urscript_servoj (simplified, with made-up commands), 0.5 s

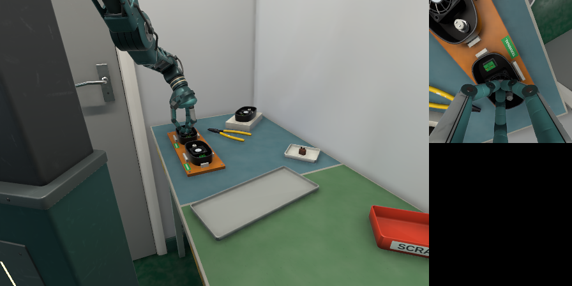R joints -6 32 40 -32 -96 -52, 495 -15 851, 0 0 -100, 47 88 0, 2, tips 0 -10 152, 8 4 152, -8 5 152. Torso joints 833. Base. Camera -334 -347 1210, 87 23 -43, 24 -97 -4
servoj([-0.1043, 0.5613, 0.6925, -0.5630, -1.6697, -0.9141])
rq_move(252)
set_thumb([0.000, -0.010, 0.152])
set_index([0.008, 0.004, 0.152])
set_middle([-0.008, 0.005, 0.152])
set_torso([0.833])
set_base([0.000, 0.000, 0.0000])

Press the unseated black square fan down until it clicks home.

servoj([-0.1043, 0.4853, 1.0064, -0.5895, -1.8674, -1.0450])
rq_move(214)
set_thumb([0.000, -0.022, 0.152])
set_index([0.019, 0.011, 0.152])
set_middle([-0.019, 0.011, 0.152])
set_base([0.000, 0.000, -0.0004])
